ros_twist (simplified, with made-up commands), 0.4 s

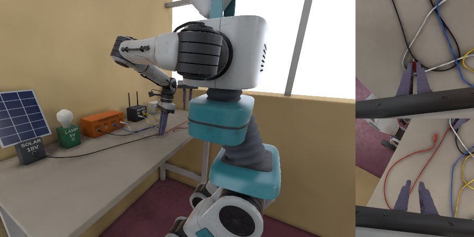R 343 -334 104, -7 16 -98, 94 35 0, 21. L 372 -88 15, 10 14 -99, 83 -56 0, 9. Base. Camera -94 585 352, 46 -84 -30, -87 -48 2

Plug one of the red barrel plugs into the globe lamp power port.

right_twist: {linear: {x: 0.000, y: 0.000, z: 0.000}, angular: {x: 0.00, y: 0.00, z: 0.00}}
right_gripper: {position: 0.021}
left_twist: {linear: {x: 0.007, y: 0.011, z: 0.027}, angular: {x: 0.00, y: 0.00, z: -0.04}}
left_gripper: {position: 0.000}
cmd_vel: {linear: {x: 0.000, y: 0.000}, angular: {z: 0.000}}
